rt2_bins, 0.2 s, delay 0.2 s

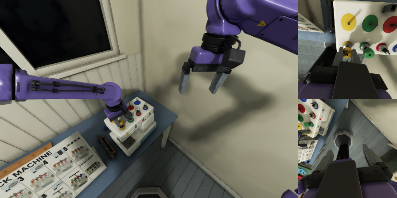R 388 -170 1267, 0 0 -100, 0 -100 0, 94. L 441 141 1009, 0 0 -100, 64 -77 0, 27. Base. Camera 132 -3 1465, 73 -2 -68, -3 -100 0

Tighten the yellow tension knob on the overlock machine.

0 128 128 128 128 128 128 0 129 128 128 128 128 45 255 128 128 128
